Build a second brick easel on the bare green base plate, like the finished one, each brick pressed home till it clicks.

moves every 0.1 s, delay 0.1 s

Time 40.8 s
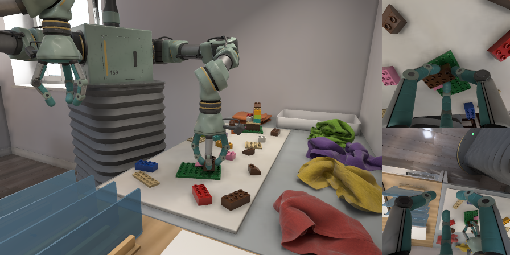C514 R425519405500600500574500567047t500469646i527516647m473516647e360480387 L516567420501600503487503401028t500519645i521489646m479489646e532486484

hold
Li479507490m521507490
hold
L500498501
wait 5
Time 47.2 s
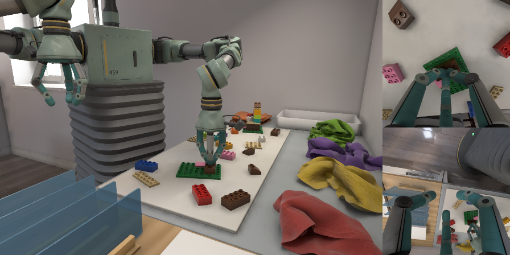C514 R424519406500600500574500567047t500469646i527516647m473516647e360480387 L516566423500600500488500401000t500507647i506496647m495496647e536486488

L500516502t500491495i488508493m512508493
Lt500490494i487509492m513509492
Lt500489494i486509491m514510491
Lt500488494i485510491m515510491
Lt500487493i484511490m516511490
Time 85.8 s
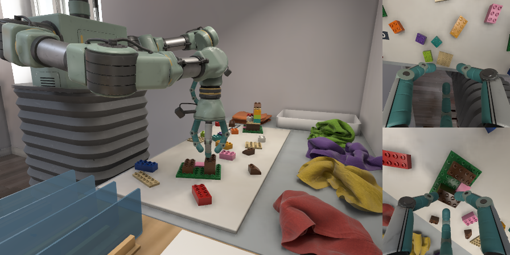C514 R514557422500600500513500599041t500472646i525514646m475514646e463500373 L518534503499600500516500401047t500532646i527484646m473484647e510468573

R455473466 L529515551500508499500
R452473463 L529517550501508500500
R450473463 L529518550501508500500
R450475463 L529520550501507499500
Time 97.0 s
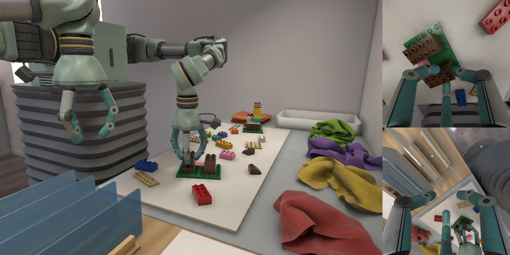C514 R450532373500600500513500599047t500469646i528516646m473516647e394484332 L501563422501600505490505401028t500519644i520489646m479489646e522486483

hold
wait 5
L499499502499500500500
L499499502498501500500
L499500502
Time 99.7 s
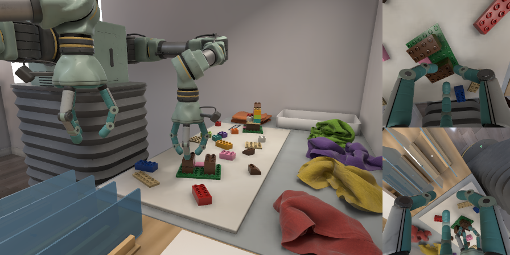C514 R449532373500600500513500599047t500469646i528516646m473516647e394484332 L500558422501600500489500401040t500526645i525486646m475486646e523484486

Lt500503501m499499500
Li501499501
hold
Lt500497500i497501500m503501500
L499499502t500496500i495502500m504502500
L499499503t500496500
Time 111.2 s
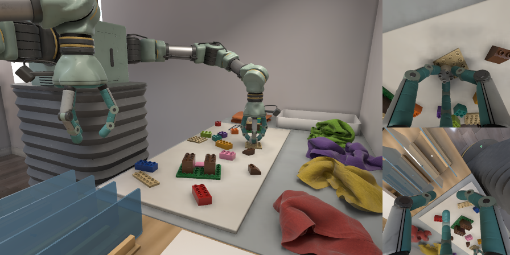C514 R450531373500600500513500599047t500469646i528516646m473516647e394484332 L565569490503600501479501402025t500519645i518490646m482489646e526485544

L499510502
L499510502
hold
hold
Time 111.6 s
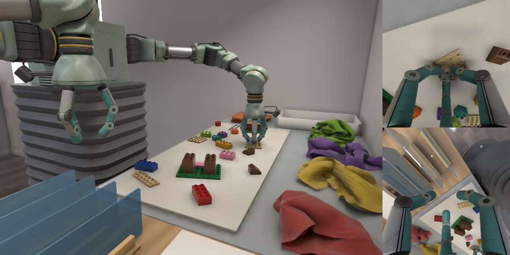C514 R449531373500600500513500599047t500469646i528516646m473516647e394484332 L565570490503600500479501402025t500519645i518490646m482489645e526486544

L499503501
L499498500
L497494499
L495489496
L487483490500499500500
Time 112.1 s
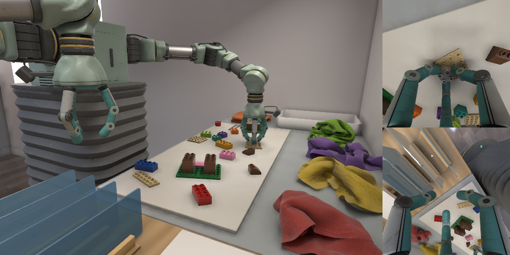C514 R450532373500600500513500599047t500469646i528516646m473516647e394484332 L565569489502600501479501402025t500519645i518490646m482490645e526485544

L479479482
L468479472500499500500
L462481465500499500500
L457484461500498500500
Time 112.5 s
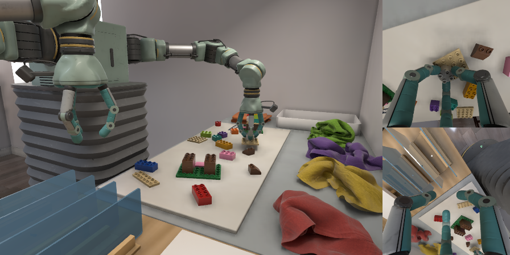C514 R450531373500600500513500599047t500469646i528516646m473516647e394484332 L557563482502600501480501402025t500519645i518490646m482490645e527481542

L456486460
L455488460500498501500
L455488460
L455488460500498500500
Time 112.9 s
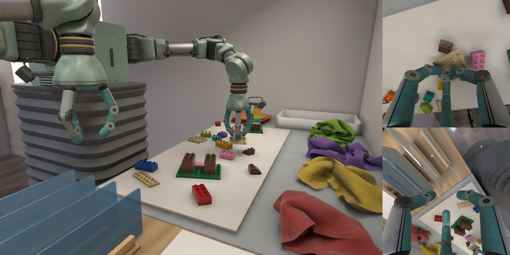C514 R450532373500600500513500599047t500469646i528516646m473516647e394484332 L541558467502600501483501402025t500519645i518490646m482490645e528479532

L455490459
L455492459500498500500
L455493459
L455495460500498501500
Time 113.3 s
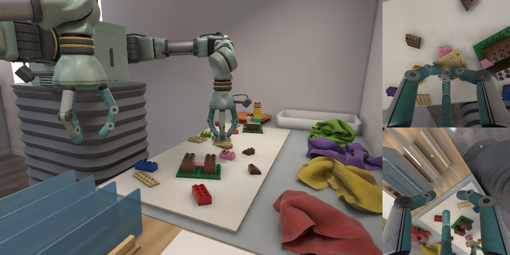C514 R450532373500600500513500599047t500469646i528516646m473516647e394484332 L527555454503600501484502401025t500519645i518490646m482490645e529479521

L456497461
L460499464
L464500468499499500500
L471501474
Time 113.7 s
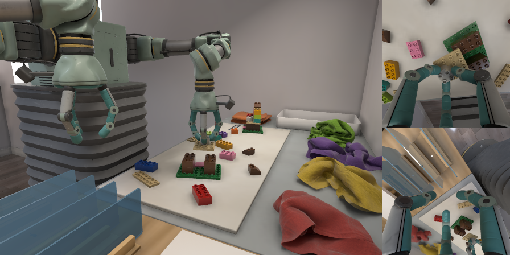C514 R450532373500600500513500599047t500469646i528516646m473516647e394484332 L510554438502600502486502401025t500519645i518490646m482490645e528480501

L477502480499499500500
L484502487
L489501492
hold
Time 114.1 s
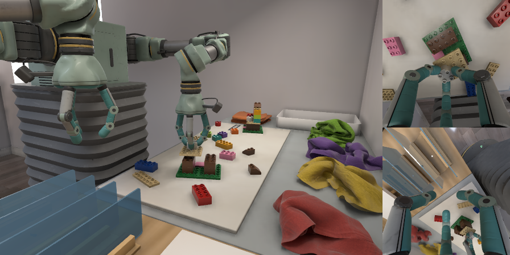C514 R449532373500600500513500599047t500469646i528516646m473516647e394484332 L502555430502600501487501401025t500519645i518490646m482490645e526482493

hold
L500499501
hold
L500499501500499500500
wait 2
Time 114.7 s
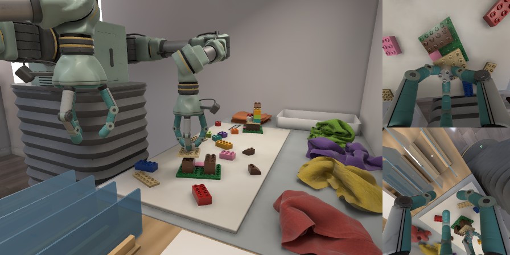C514 R450532373500600500513500599047t500469646i528516646m473516647e394484332 L501556429502600501488501401025t500519645i518490646m482490645e525482493

hold
hold
L500499502
L500499503
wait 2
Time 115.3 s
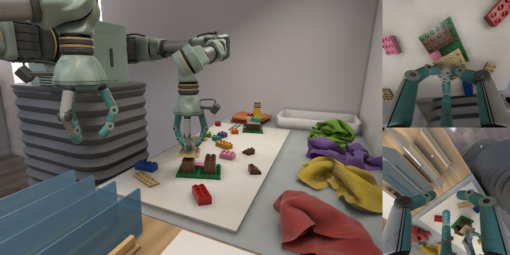C514 R450532373500600500513500599047t500469646i528516646m473516647e394484332 L501556430502600501488501401025t500519645i518490646m482490645e526482493

hold
hold
Li472517481m529516481
hold
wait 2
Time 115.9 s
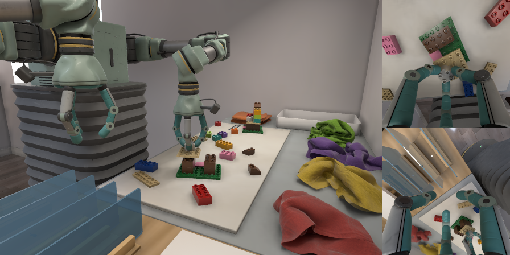C514 R450532373500600500513500599047t500469646i528516646m473516647e394484332 L501556430502600501488501401025t500519645i518490646m482489645e526482493

L499501502500501500500
L499502502500502501500
L499503502
L500502501
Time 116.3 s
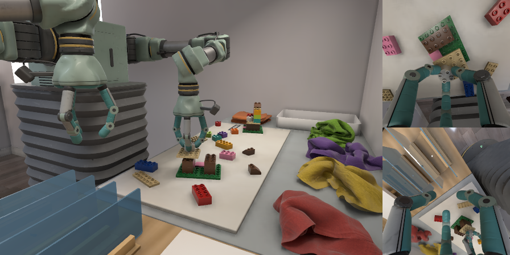C514 R450532373500600500513500599047t500469646i528516646m473516647e394484332 L501557430501600501486501401025t500519645i518490646m482489645e526482493

L499502501
L499503501
L499504502
L500505502
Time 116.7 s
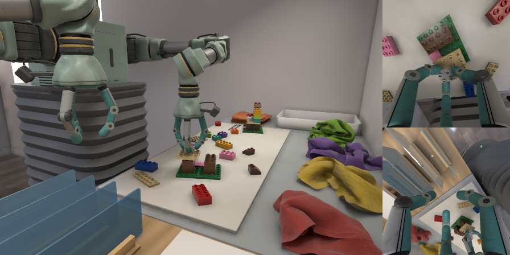C514 R450532373500600500513500599047t500469646i528516646m473516647e394484332 L501558430501600501486501401025t500519645i518490646m482489645e526483493

L500507503
L500508503
L500510503500500500500
L500511503
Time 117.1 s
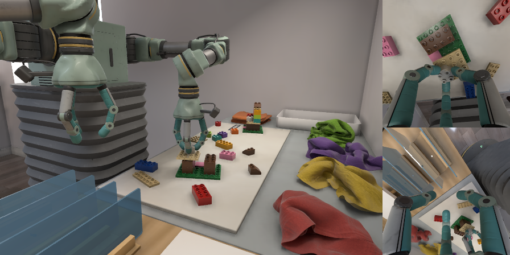C514 R449531373500600500513500599047t500469646i528516646m473516647e394484332 L501559430501600500486500401025t500519645i518489646m482489645e526484494

hold
hold
L500504502t500484492i478513487m522513487
L500499502t500494498i492505497m508505497
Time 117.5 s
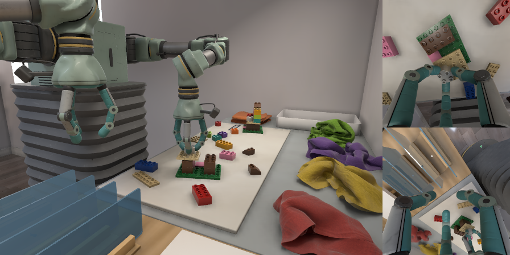C514 R449532373500600500513500599047t500469646i528516646m473516647e394484332 L501559430502600500486500401025t500519645i518489646m482489645e526484494

L500498501t500501500i501500500m500499500
L499497501t500502500i502499500m499499500
L499493502t500503500i502499500m498499500
L499487502t500504500i503499500m498499500
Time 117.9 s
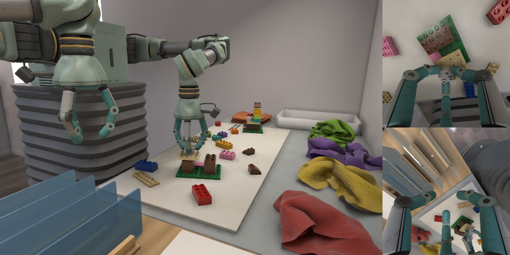C514 R450532373500600500513500599047t500469646i528516646m473516647e394484332 L501558430501600501486501401030t500521645i520488646m479487646e526484494

L499481502500500501500t500506501i505498500m496498500
L500480501499500501500i504498500
L500485501t500504501
hold
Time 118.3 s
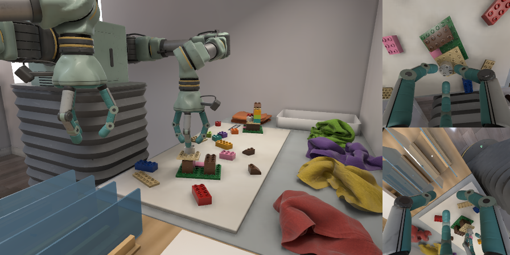C514 R449532373500600500513500599047t500469646i528516646m473516647e394484332 L501552430500600500486500401040t500527646i524486646m476485646e526480494

hold
hold
L499499499t500496500i497502500m503502500
L498499497i496502500
L498499493t500496500i496502500m503503500
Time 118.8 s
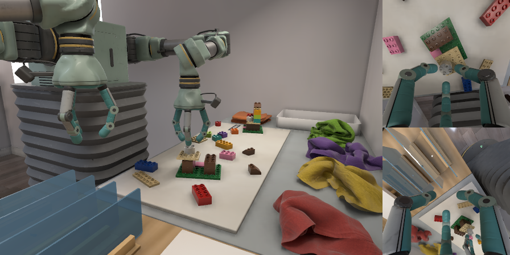C514 R450532373500600500513500599047t500469646i528516646m473516647e394484332 L501552429500600500486500401037t500525646i523487646m477486646e526479494

L497499491t500496500i496502500m503502500
L498499489t500496500i496502500m504502500
L498499489t500496500i496502500m504502500
L498499490t500496500i496502500m504502500
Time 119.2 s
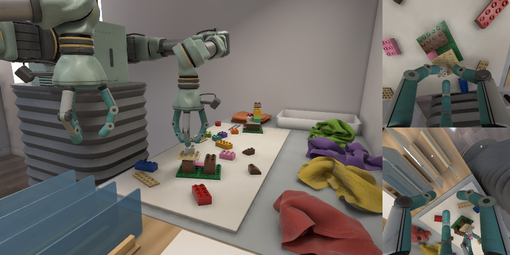C514 R450532373500600500513500599047t500469646i528516646m473516647e394484332 L501552425500600500486500401027t500521646i518489646m481489646e525479490

L498499493500500500500t500496500i496503500m504502500
L498503497t500496500i496503500m504502500
L499507500t500496500i496503500m504502500
L500510502t500496500i496502500m504502500
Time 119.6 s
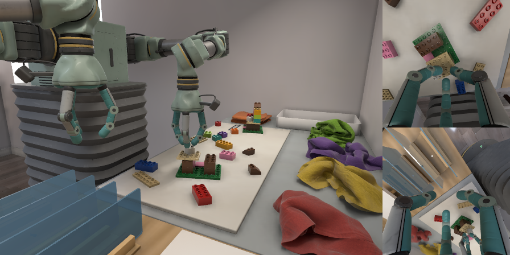C514 R449532373500600500513500599047t500469646i528516646m473516647e394484332 L500553423500600500486500401017t500516646i514492647m485491646e524480488

L500511502t500496500i496502500m504503500
L500511501t500496500i496502500m504503500
L500511501t500496500i496502500m504503500
L499510501t500496500i496503500m504502500
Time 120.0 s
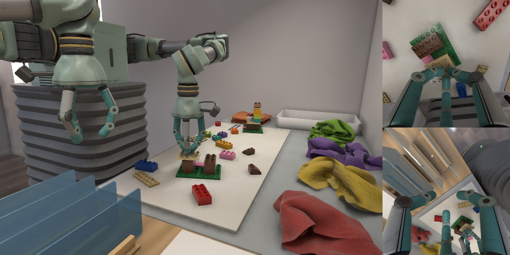C514 R450532373500600500513500599047t500469646i528516646m473516647e394484332 L500557423500600500486500401007t500511646i510494647m490494647e524483488

L499510503t500496500i496503500m504502500
L499510503t500496500i495503500m504502500
L499514505t500496501m504503500
L499515505t500495497i492503496m507504496
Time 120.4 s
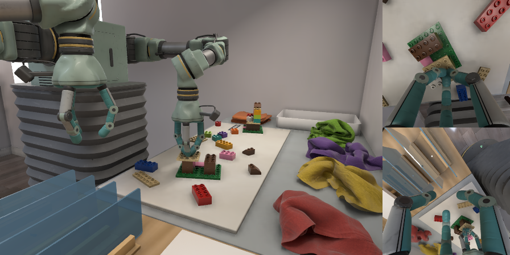C514 R449531373500600500513500599047t500469646i528516646m473516647e394484332 L500559423501600499486500401000t500508647i507497647m493496647e524485488

L499518505t500483490i479512485m521512485
Lt500473481i468518471m532518472
Lt500472480i466520468m534519468
Lt500473481
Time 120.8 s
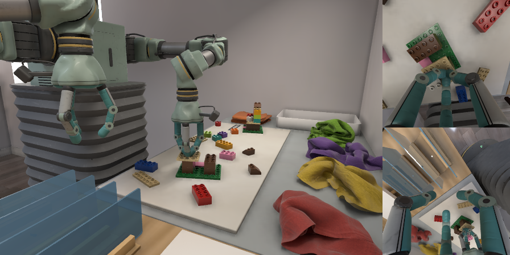C514 R449532373500600500513500599047t500469646i528516646m473516647e394484332 L500560422501600498486498401000t500505645i505497646m495497646e524485488

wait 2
L500504504t500478485i471518474m529517474
L500494502t500496495i489507490m511507490
L500488502t500517501i513493500m488493500
L500483504t500519501i522487501m479487501
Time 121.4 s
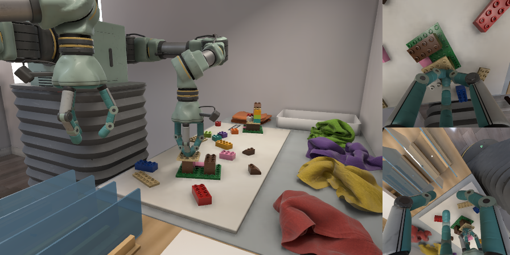C514 R450532373500600500513500599047t500469646i528516646m473516647e395484332 L501559423500600500486500401000t500508645i505497645m494497645e524484488

L501481514500502500500t500521502
L504482525500503500500
L509487539500504500500
L512493551500505500500t500503500i502499500
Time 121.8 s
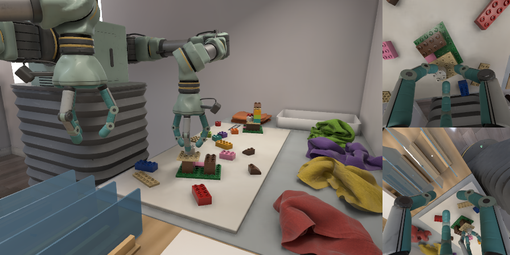C514 R449531373500600500513500599047t500469646i528516646m473516647e394484332 L502553428500600500484500401043t500529646i526485647m475485647e526479495

L515499558500506500500
L515501561500506500500
L515502561501506500500
L514501561500506500500
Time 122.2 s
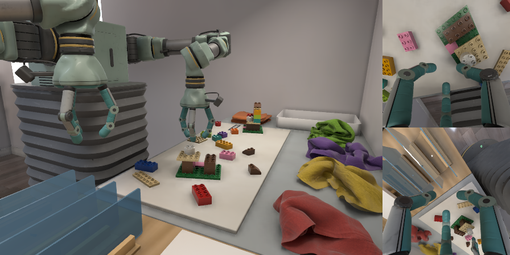C514 R450532373500600500513500599047t500469646i528516646m473516647e394484332 L507553448500600500477500403046t500531646i527484647m473484647e529478516

L514501561501506500500
L514501561500506500500
L515501561501507500500
L515501561500507500500
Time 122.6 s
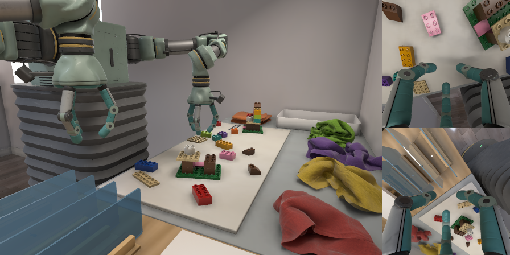C514 R450532373500600500513500599047t500469646i528516646m473516647e394484332 L512553470500600500469500405046t500531646i527484647m473484647e527476540

L515501561500507500500
L514502561500506500500
L514502560501506500500
L514503560501506500500
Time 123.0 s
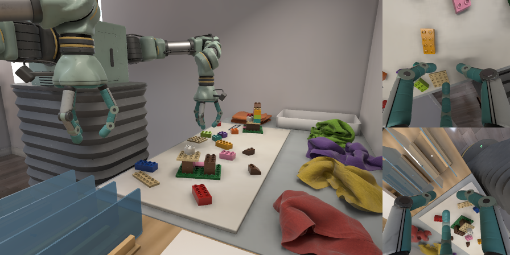C514 R450531373500600500513500599047t500469646i528516646m473516647e394484332 L518554492500600499461500408046t500531646i527484647m473484647e518477563

L514504560501506500500
L514505560500506500500
L514505560500506500500
L515505560501506500500
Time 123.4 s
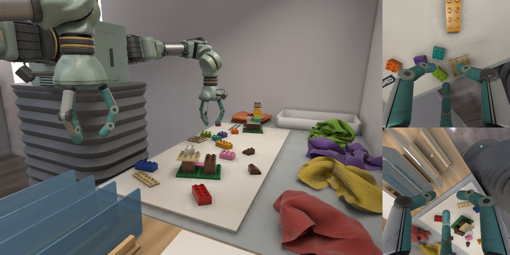C514 R450531373500600500513500599047t500469646i528516646m473516647e394484332 L523556514500600499455500411046t500531646i527484647m473484647e504479582

L515506560501507500500
L514507559501507500500
L514507559500507500500
L514507559500506499500
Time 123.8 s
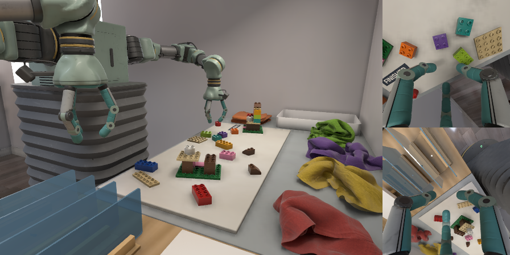C514 R450531373500600500513500599047t500469646i528516646m473516647e394484332 L529559536500600500447500415046t500531646i527484647m473484647e490484595

L514508559500506499500
L513509558501506499500e475510513
L513508554501506500500e481508510
L512507549501506500500e486509506
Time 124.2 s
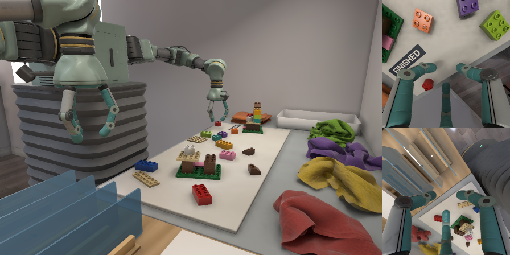C514 R450531373500600500513500599047t500469646i528516646m473516647e394484332 L534562557500600500441500419046t500531646i527484647m473484647e480487601

L510505540500505500500e490505505
L507505532501504499500
L504503522
L502501514
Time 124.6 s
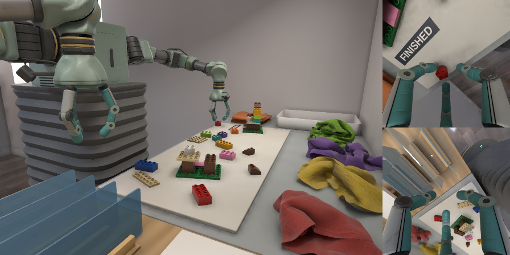C514 R450531374500600500513500599047t500469646i528516646m473516647e394484332 L538565571500600500437500423046t500531646i527484647m473484647e476489602

L501499507500501500500
L500499502
hold
hold
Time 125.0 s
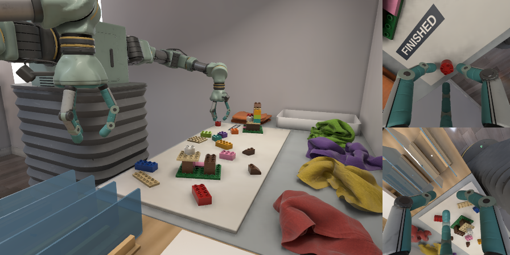C514 R450531373500600500513500599047t500469646i528516646m473516647e394484332 L539565574500600500436500423046t500531646i527484647m473484647e476489602

hold
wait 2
L498498499
L498498498
hold
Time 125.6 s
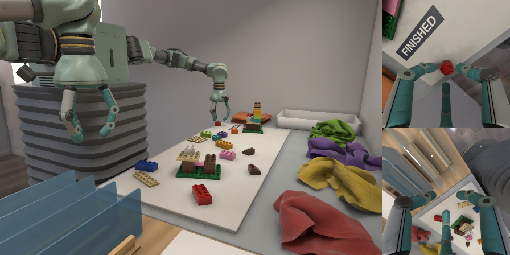C514 R450531374500600500513500599047t500469646i528516646m473516647e394484332 L538565574500600500436500423046t500531646i527484647m473484647e476489602

hold
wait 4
L499501500
L499504500
L499508500
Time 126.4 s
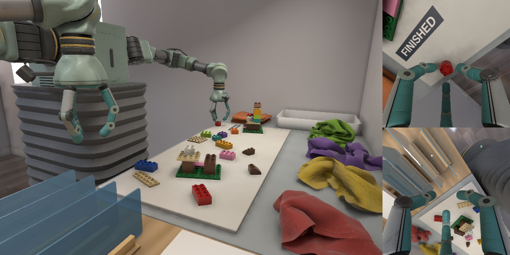C514 R450531373500600500513500599047t500469646i528516646m473516647e394484332 L538566574500600500436500423046t500531646i527484647m473484647e476489602

L499510500
L499510500
L498508500
L498504500
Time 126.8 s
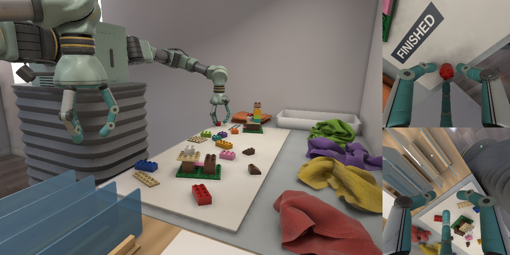C514 R450531373500600500513500599047t500469646i528516646m473516647e394484332 L538570574500600500436500423046t500531646i527484647m473484647e478489602

hold
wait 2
Lt500492500i493504500m507505500
Lt500489500i490506500m510506500
Lt500489500i490506500m510506500
